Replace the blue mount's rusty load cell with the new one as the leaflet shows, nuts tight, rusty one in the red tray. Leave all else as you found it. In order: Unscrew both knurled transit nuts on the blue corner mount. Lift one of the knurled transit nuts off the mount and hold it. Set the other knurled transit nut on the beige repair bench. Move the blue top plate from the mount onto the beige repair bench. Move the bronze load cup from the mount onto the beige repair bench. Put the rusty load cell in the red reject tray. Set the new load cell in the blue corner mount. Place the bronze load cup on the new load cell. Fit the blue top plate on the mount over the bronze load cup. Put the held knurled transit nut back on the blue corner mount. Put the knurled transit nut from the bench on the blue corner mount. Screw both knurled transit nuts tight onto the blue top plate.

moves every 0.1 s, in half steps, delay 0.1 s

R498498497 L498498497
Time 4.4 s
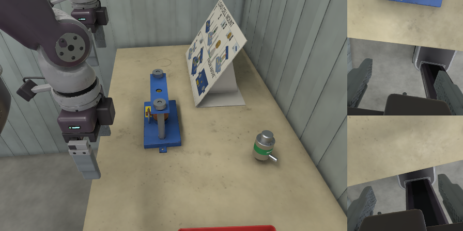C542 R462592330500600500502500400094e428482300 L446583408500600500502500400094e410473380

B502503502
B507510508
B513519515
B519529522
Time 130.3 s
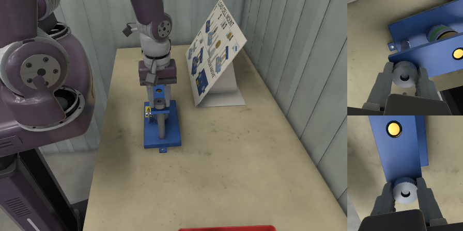C542 R488614393500600500599500488034e468493375 L484614433500600500440500420035e450496434

R497500499499618498500 L497498499500618500500
R497500499499618498500 L497498499500618500500
R497500499499618498500 L497498499500618500500
R497500499500618500500 L497498499500616500500
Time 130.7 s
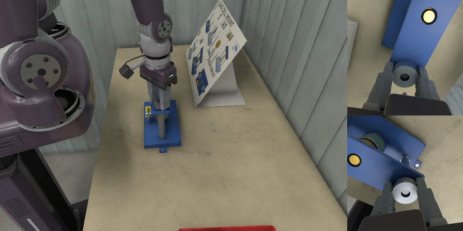C542 R488614393500600500564500423034e468493375 L484614433500600500401500484035e450496434

R496498501500618500500 L497498499500616500500
R496498501499616498500 L497498499500618500500
R496498501498616501500 L497498499500618500500
R496498501498610501500 L497498499500610500500
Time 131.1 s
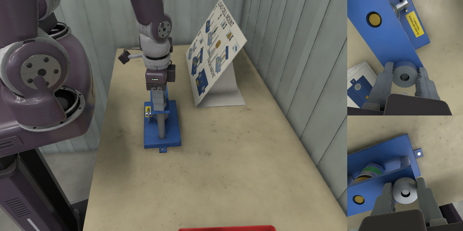C542 R488614393500600501472501404034e468492375 L484615433500600500431500572035e450496434

R497498502500570500500 L497498499500570500500
R497498502500518500510 L497498499500518500510
R497498502500456500500 L497498499500456500509
R496500501500408500500 L497498499500408500500
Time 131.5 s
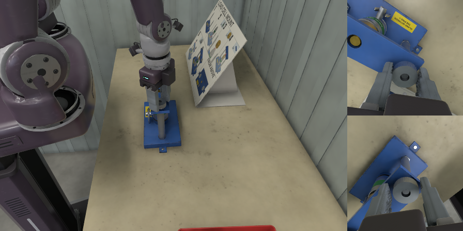C542 R488614393500600501456501410044e468492375 L484614433500600500444500583044e450496434

R497500499500386500500 L497498499500386500500
R499498498500382500500 L499500498500382500500
R499498498500382500500 L500500500500382500500
R497498499500384500500 L498498501500382500500
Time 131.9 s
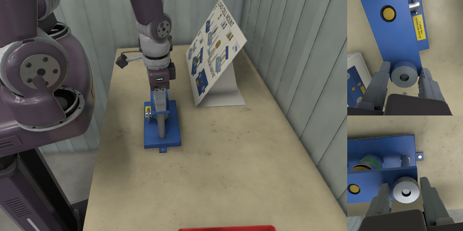C542 R488614393500600501539500408044e468492375 L484615433500600500401500513044e450496434

R497498499500384500500 L497498499500382500500
R497498499500382500500 L497498499500382500500
R499500498500382500500 L497498499500382500500
R499500498500382500500 L499498498500382500500
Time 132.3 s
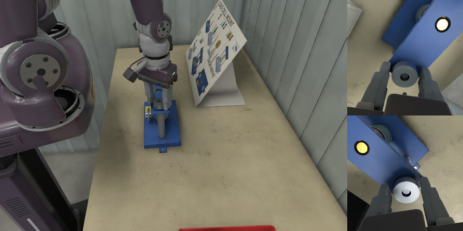C542 R488614393500600501595500470044e468493375 L484614433500600500427500432044e450496434

R497498499500382500500 L499498498500384500500
R497498499500384500500 L497498499500384500500
R497498499500384500500 L497500499500382500500
R497498499500382500500 L497500499500382500500
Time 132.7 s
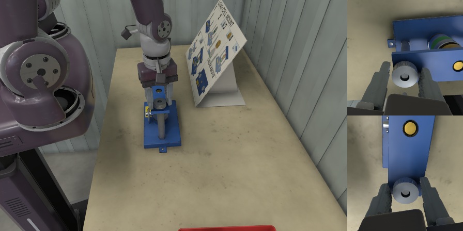C542 R488614393500600500590500544044e468493375 L484614433500600500493500400044e450496434

R499498498500382500500 L497498499500384500500
R499500498502390499500 L497498499500392500500
R497500499502432499500 L499498498500430500500
R497498499500484500460 L499498498500482500460
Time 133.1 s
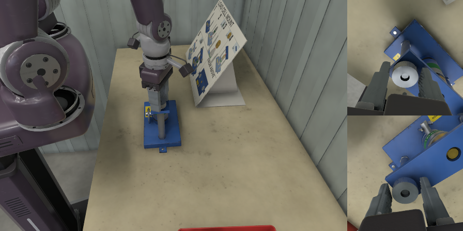C542 R488614393500600500528500596044e468493375 L484615433500600500569500428044e451496434

R498498501500544500460 L497498499499544498460
R500498500500592500465 L497498499499592498465
R500498500500614500500 L497498499500614500500
R500498500499618498500 L497500499500618500500
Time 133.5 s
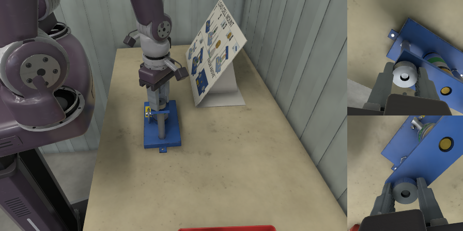C542 R488614393500600500565500576035e468493375 L484615433500600500533500406034e450496434

R500498500499620498500 L497500499500618500500
R499498498499618498500 L497500499500618500500
R497498499500618500500 L497500499500618500500
R497498499500618500500 L497498499500618500500
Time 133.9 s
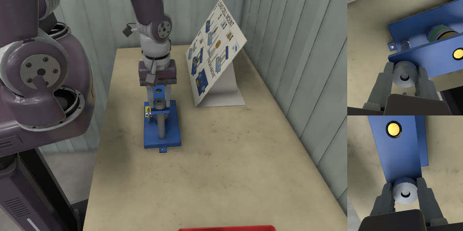C542 R488614393500600500599500488035e468493375 L484615433500600500440500420034e450496434

R497498499499616498500 L497498499500618500500
R497498499499618498500 L497498499500618500500
R497498499500618500500 L497498499500618500500
R497498499500618500500 L497498499500616500500
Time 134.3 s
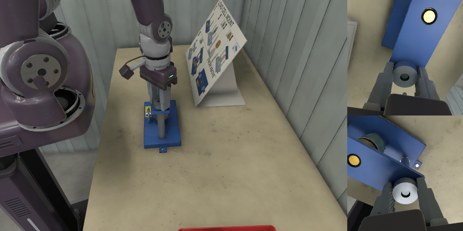C542 R488614393500600501555500416035e468493375 L484615433500600500400500494034e450496434

R496498501500618500500 L497498499500616500500
R496498501499618498500 L497498499500618500500
R496498501497618499500 L497498499500618500500
R496498501498610501500 L497498499500610500500
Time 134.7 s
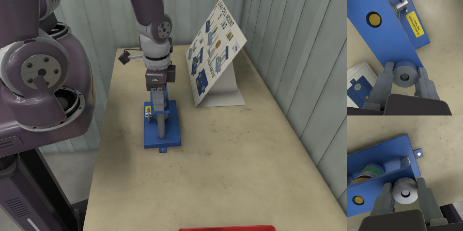C542 R488614393501600500472500404035e468493375 L484615433500600500431500572034e450496434

R496498501500568500500 L497498499500570500500
R497498502500518500510 L497498499500518500510
R497498502500456500509 L497498499500456500500
R497498502501408502500 L497498499500408500500
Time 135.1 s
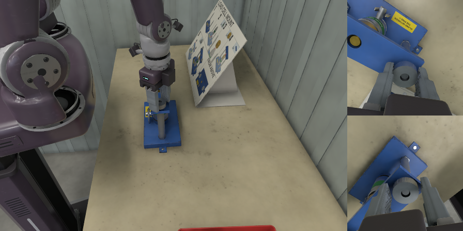C542 R488614393501600500456500410044e468493375 L484615433500600500444500583044e450496434

R497498499501386502500 L499500498500386500500
R499498498500384500500 L500500500500382500500
R499500498500382500500 L500498500500382500500
R497500499500382500500 L497498499500382500500
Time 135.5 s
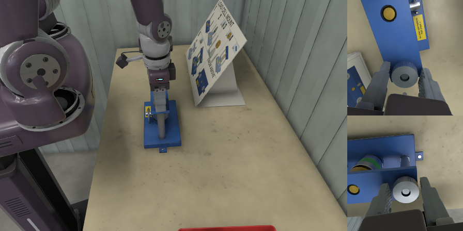C542 R488614393500600500539500408044e468493375 L484615433500600500401500513044e451496434

R498498501500382500500 L497498499500382500500
R497498499500382500500 L497498499500384500500
R499498498500384500500 L497498499500384500500
R499498498500384500500 L497498499500382500500
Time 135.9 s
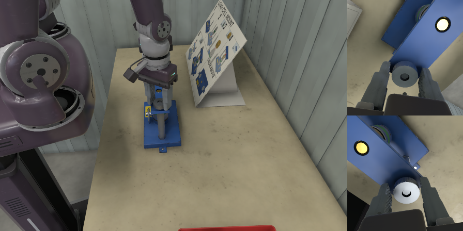C542 R488614393500600500592500460044e468493375 L484615433500600500419500441044e450496434

R497498499500382500500 L499498498500382500500
R497498499500382500500 L499498498500382500500
R497500499500382500500 L497500499500382500500
R499500498501382502500 L497500499500384500500
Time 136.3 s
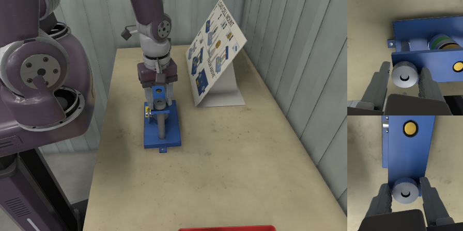C542 R488614393500600500585500553044e468492376 L484615433500600500504500400044e451496434

R499498498501382502500 L497498499500384500500
R497498499500392500500 L497498499500390500500
R497498499502432499500 L497498499499430498500
R497498499502474499500
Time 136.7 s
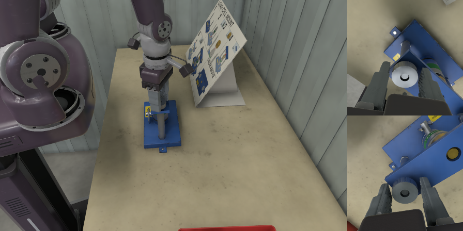C542 R488614393500600500528500596044e468492375 L484615433500600500570500428044e450496434

L499498498500496500500
hold
hold
hold
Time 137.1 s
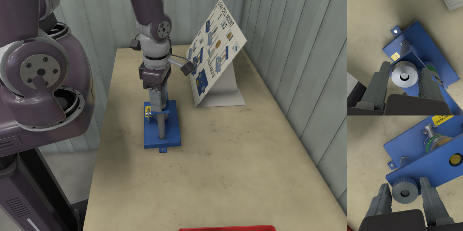C542 R488614393500600501526499597044e468492375 L484615433500600500571500430044e451496434

hold
R497500499500548500460 L497498499500550500460
R497500499500598500460 L498498501500598500460
R499498498500618500461 L498498501500616500465
R500498500499618498500 L498498501500616500500
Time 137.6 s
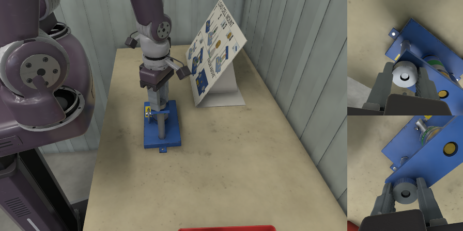C542 R488614393500600501566500575034e469492375 L484615433500600500533500406035e451496434

R499498498499616498500 L500498500500618500500
R499498498500616500500 L499498498500618500500
R497498499500618500500 L499498498500618500500
R497498499500618500500 L499500498500618500500
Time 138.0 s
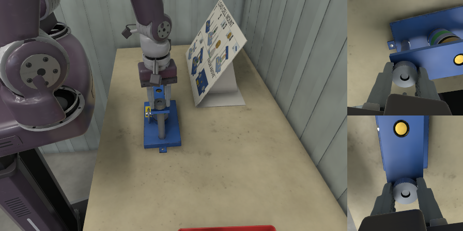C542 R488614393500600500600500499034e469492375 L484615433500600500449500414035e451496434

R497498499500618500500 L499500498500618500500
R497498499500618500500 L499498498500618500500
R497498499500618500500 L499498498500618500500
R496498501500618500500 L499498498500618500500
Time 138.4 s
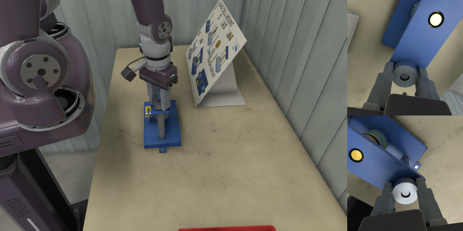C542 R488614393500600501564500423034e469492375 L484615433500600500401500483035e451496434

R496498501498618501500 L497498499500618500500
R496498501498618501500 L497498499500618500500
R496498501498618501500 L497498499501618502500
R496498501497610499500 L497498499501608502500
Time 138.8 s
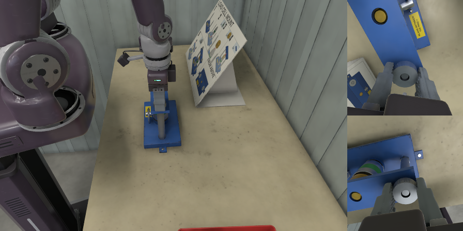C542 R488614393500600501493501400034e469492376 L484615433500600500417500556035e451496434

R496498501498570501500 L497498499500568500500
R497498502500518500510 L497498499500518500510
R497498502500456500500 L497498499500458500509
R497498502500408500500 L497498499500408500500
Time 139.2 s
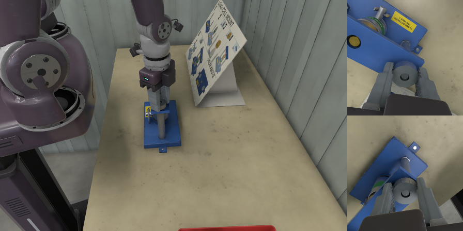C542 R488614393501600500449501414044e469492376 L484615433500600500451500587045e451496434

R497498499501386502500 L497498499500386500500
R497498499499382503500 L499500498500382500500
R499498498500382500500 L499500498500382500500
R500498500500382500500 L497498499500382500500
